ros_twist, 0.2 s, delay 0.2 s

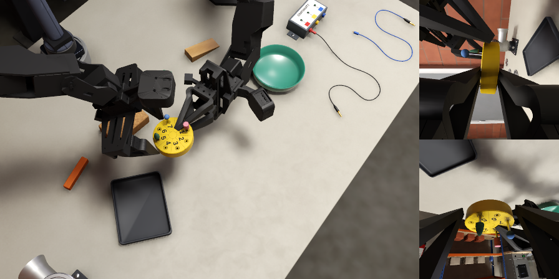R 328 -13 149, 39 37 -85, -67 75 2, 66. L 348 28 140, 17 -98 -3, 4 4 -100, 17. Camera 600 -196 807, -28 33 -90, 70 71 4

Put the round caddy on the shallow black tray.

right_twist: {linear: {x: 0.011, y: 0.005, z: 0.001}, angular: {x: -0.01, y: 0.01, z: -0.01}}
right_gripper: {position: 0.066}
left_twist: {linear: {x: 0.002, y: 0.001, z: 0.000}, angular: {x: 0.00, y: 0.00, z: 0.00}}
left_gripper: {position: 0.014}
